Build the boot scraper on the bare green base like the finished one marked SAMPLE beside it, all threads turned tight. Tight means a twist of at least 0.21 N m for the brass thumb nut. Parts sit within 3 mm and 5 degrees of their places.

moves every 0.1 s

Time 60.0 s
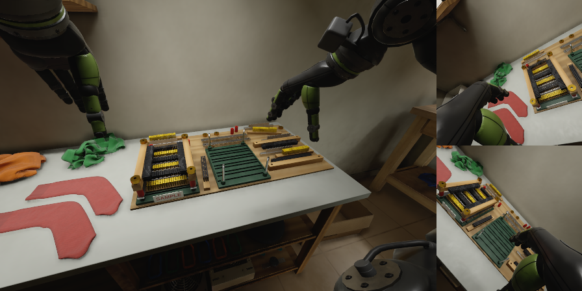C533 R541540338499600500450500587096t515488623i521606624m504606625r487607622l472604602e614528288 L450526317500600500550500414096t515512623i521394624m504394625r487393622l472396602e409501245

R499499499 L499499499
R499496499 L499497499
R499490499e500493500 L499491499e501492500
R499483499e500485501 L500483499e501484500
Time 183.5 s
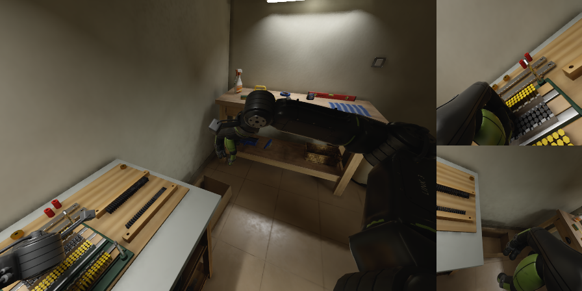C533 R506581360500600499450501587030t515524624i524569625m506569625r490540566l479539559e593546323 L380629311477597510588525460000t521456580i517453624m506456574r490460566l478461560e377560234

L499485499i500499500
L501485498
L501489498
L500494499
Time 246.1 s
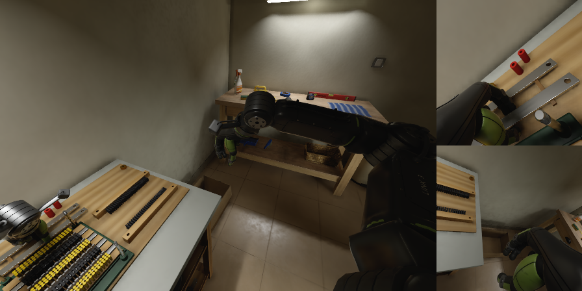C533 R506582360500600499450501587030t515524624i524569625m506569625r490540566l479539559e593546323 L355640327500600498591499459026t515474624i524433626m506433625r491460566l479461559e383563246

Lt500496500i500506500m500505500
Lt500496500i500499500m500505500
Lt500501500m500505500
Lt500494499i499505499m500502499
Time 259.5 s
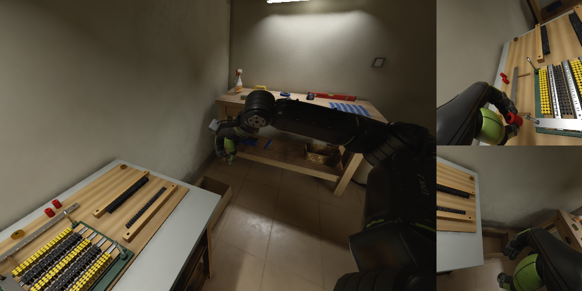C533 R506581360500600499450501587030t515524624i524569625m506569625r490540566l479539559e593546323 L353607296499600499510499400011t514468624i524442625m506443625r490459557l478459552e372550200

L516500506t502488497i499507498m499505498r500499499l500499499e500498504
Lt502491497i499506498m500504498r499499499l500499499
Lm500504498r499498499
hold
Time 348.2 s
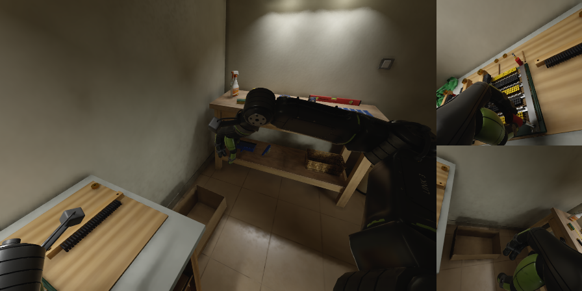C533 R506580360500600499450501587030t515524624i524569625m506569625r490540566l479539559e593545323 L413606277500600500599500487011t514467624i524442626m507440626r490457556l478458551e377546232

hold
hold
hold
L500501501500500502500e502497505
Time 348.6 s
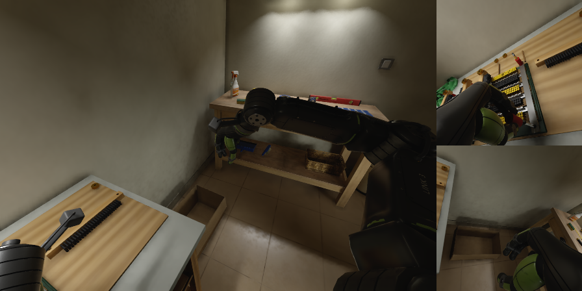C533 R506580360500600499450501587030t515524624i524569625m506569625r490540566l479539559e593545323 L413606277500600500599500487011t514467624i524442626m506440625r490457556l478458551e376546232

L500504502500500503500e503495508
L500504501e503496506
L500503500501500501500e502494503
L500504499e503493503
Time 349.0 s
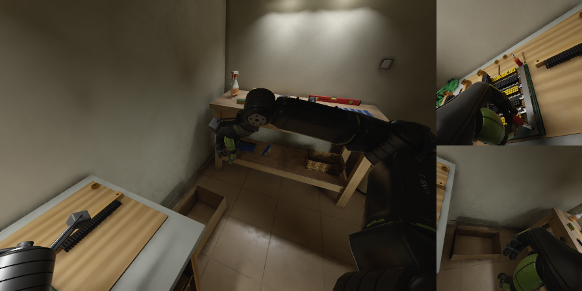C533 R506580360500600499450501587030t515524624i524569625m506569625r490540566l479539559e593545323 L413608278497600500599503487011t514467624i524442626m506440625r490457556l478458551e378544235

L500504498e502495502
L500503498e502496502
L500503499t503487496e502495502
L499502499
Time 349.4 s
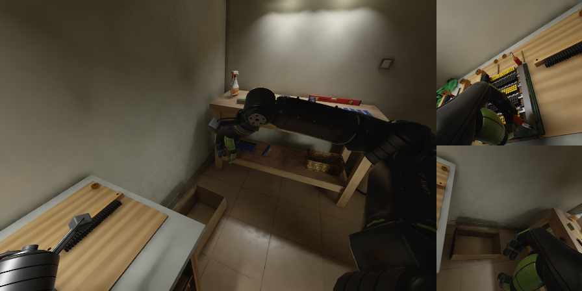C533 R506580360500600499450501587030t515524624i524569625m506569625r490540566l479539559e593545323 L413610278497600500599503487011t515467624i524442626m506440625r490457556l478458551e379542236

hold
hold
hold
L500511498
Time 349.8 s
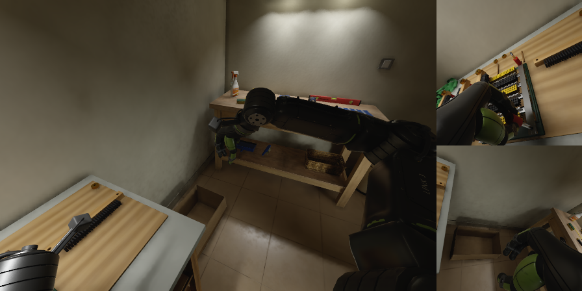C533 R506580360500600499450501587030t515524624i524569625m506569625r490540566l479539559e593545323 L413611278497600500599503487011t515467624i524442626m506441625r490457556l478458551e379542236

L500522498
L500526499500501501500
L500526499
L500521498
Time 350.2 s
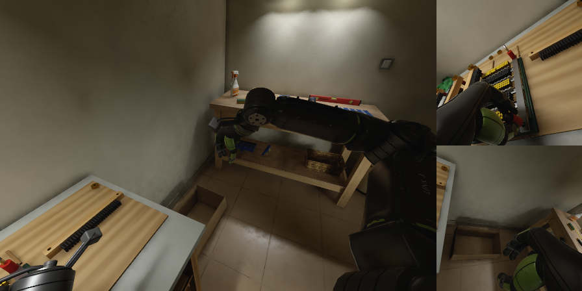C533 R506580360500600499450501587030t515524624i524569625m506569625r490540566l479539559e593545323 L413622278496600500599504486011t515467624i524442626m506441625r490457556l478458551e379548238

L500516498e502507505
L500508499501501500500
hold
L500499498
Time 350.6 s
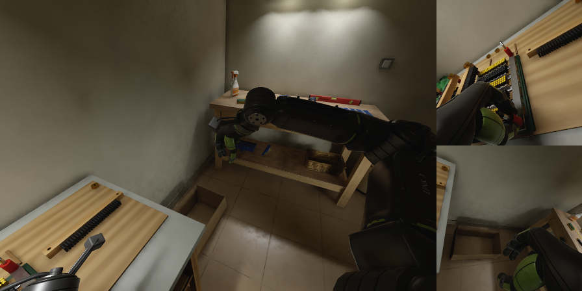C533 R506580360500600499450501587030t515524624i524569625m506569625r490540566l479539559e593545323 L413625278496600501599504485011t515467624i524442626m506441625r490457556l478458551e379550240

hold
hold
hold
Lt501494498i499504498m500503498
L500499499500499500500t501500500i500501500m500501500
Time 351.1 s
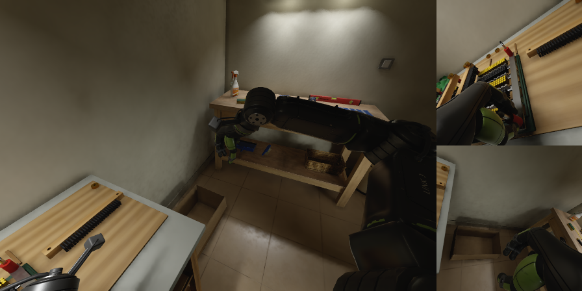C533 R506580360500600499450501587030t515524624i524569625m506569625r490540566l479539559e593545323 L413625278496600501599504485011t515468624i524442626m506441625r490457556l478458551e379550240

Lt500502500i500498500m500498500
L500499499500500500500t500503500i500496500m500495500
Lt500510500i501486500m500488500r500501502l500501501
L499498500t500522500i499477500m500479500r500504504l501502505
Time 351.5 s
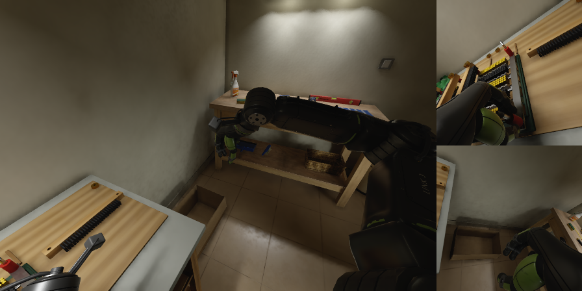C533 R506580360500600499450501587030t515524624i524569625m506569625r490540566l479539559e593545323 L413625278496600501599504486022t515472624i524437626m506435625r490457556l478459551e379550240

L496490508500501500500i499479500m500479500r500501505l500501504
L491483519500503499500i499486499r500501503l501502504
L486489533500505499500m500495500r500499504l501501504
L481500542500506499500t500501500i500498500m500499500r500500504l501501504e504496506
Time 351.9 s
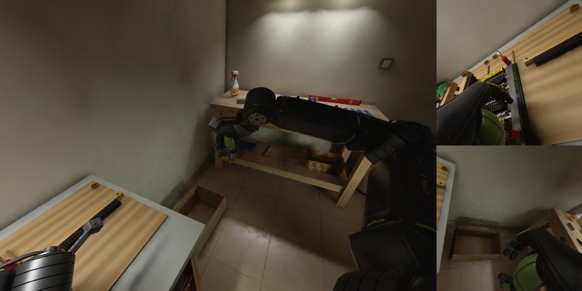C533 R506580360500600499450501587030t515524624i524569625m506569625r490540566l479539559e593545323 L409621287497600500598503482062t515491624i524415625m506415625r490459561l479461556e379547239

L479505548500506499500e506499512
L479506549501506500500r500500502e505502512
L479506548501507500500e507504514
L479507547501507499500r500501501e508506515
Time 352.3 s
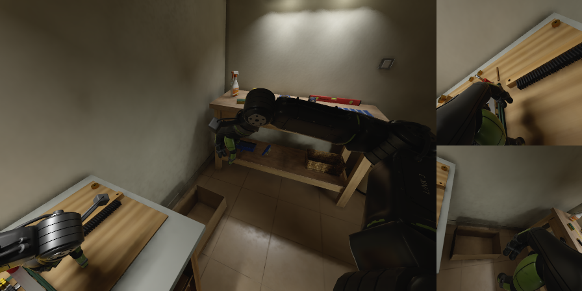C533 R506580360500600499450501587030t515524624i524569625m506569625r490540566l479539559e593545323 L400624308498600500596502472062t515492624i524414626m506415625r490459565l479461559e382548244

L479505548501506499500r500501501e511506519
L479506548501506500500e513509521
L480506547501507500500e515512523
L480506547501506500500e518513525
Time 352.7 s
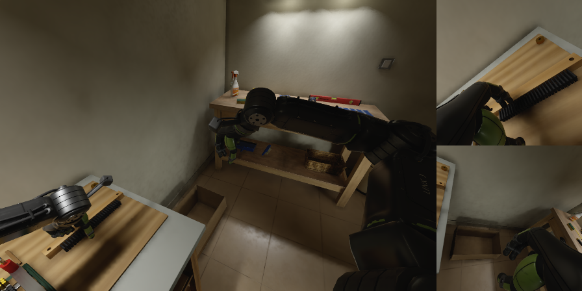C533 R506580360500600499450501587030t515524624i524569625m506569625r490540566l479539559e593545322 L391627329499600500593501463062t515492624i524414626m506415625r490460566l479461559e387551253

L483508540501505500500e518515523
L487510530501504500500e516514519
L493507515501503500500
L498501503501501500500
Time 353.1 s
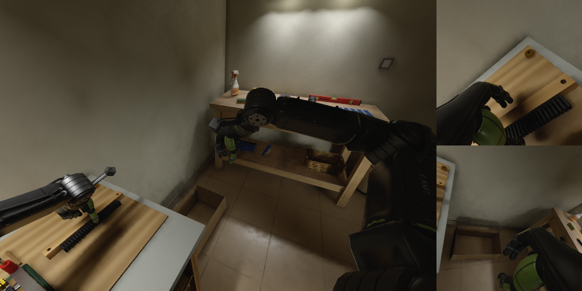C533 R506580360500600499450501587030t515524624i524569625m506569625r490540566l479539559e593545322 L385631343500600499591500458062t515492624i524414626m506415625r490460566l479461559e394556260

hold
L499499498
hold
L500501499
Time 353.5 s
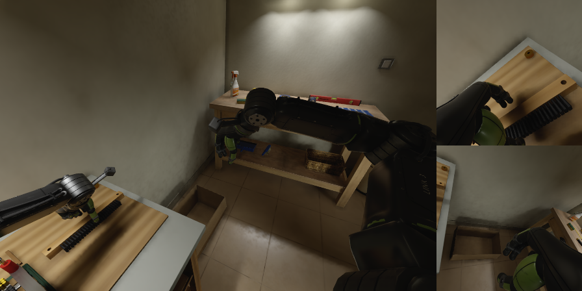C533 R506580360500600499450501587030t515524624i524569625m506569625r490540566l479539559e593545322 L385631343500600500591500458062t515492624i524414626m506415625r490460566l479461559e394556260

L500506499
L499512498
L499514497
L499513498500500500500
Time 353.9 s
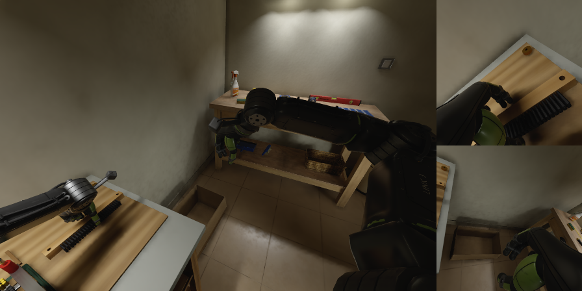C533 R506580360500600499450501587030t515524624i524569625m506569625r490540566l479539559e593545322 L384636343500600500591500458062t515492624i524414626m506415625r490460566l479461559e394559261

L499507499
hold
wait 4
L500499498
hold
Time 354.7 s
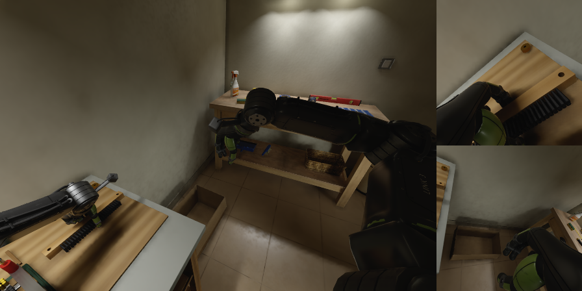C533 R506580360500600499450501587030t515524624i524569625m506569625r490540566l479539559e593545322 L384638343500600500591500458062t515492624i524414626m506415625r490460566l479461559e394561261

hold
L499498498t500494500i500504500m500505500
hold
Li500504500m500505500
Lt500496500i500505500m500505500
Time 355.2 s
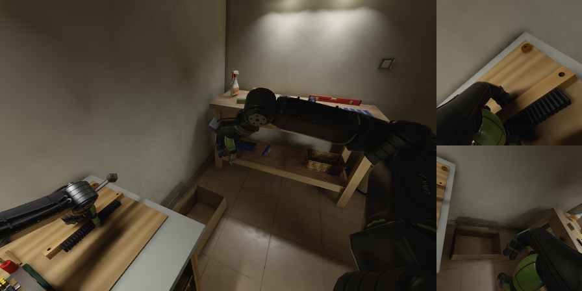C533 R506580360500600499450501587030t515524624i524569625m506569625r490540566l479539559e593545322 L384637342500600500591500458052t515487624i523419626m506420625r490460566l479461559e394560261

Lt500496500i500505500m500505500
Lt500501500i500505500m500501500
Lt500499500i500501500m500501500
Lt500490499i500504499m500505499r500500499l500499499
Lt501480497i499507499m500509498r500500497l500500498
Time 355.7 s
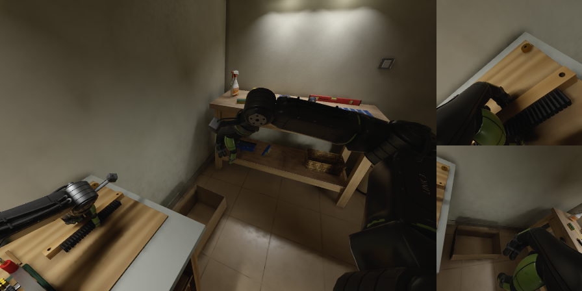C533 R506580360500600499450501587030t515524624i524569625m506569625r490540566l479539559e593545322 L384637342500600500591500458049t515486624i524422626m506422626r490460565l479461559e394560261

Lt502475495i499510498m500511496l501500497
L500496498t502477496m500511497r500500497l501499497
L500482497500502500500t502476495i499512498m500513497r500500497l501499497
L500464494500504500500r500500497
